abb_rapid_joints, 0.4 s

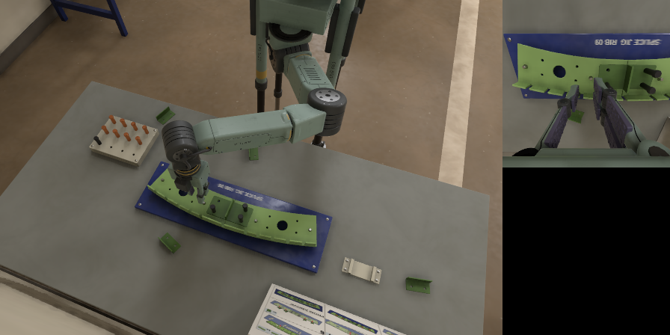R joints -37 108 80 86 71 99 127, 759 -87 969, 0 -2 -100, 0 100 -2, 25. Torso joints 602. Base. Camera 1084 222 1823, -45 -20 -87, -36 93 -3
MoveAbsJ [-37.1,108.4,80.3,86.4,71.2,99.3,127.3], vmax, fine, tool0;
g_MoveTo 24.5;
Set_torso [602.4];
Set_base [0.0,0.0,0.0];

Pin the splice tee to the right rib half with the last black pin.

MoveAbsJ [-26.3,110.3,82.4,85.5,69.5,97.7,117.8], vmax, fine, tool0;
Set_torso [601.5];
Set_base [-0.2,-0.2,0.0];
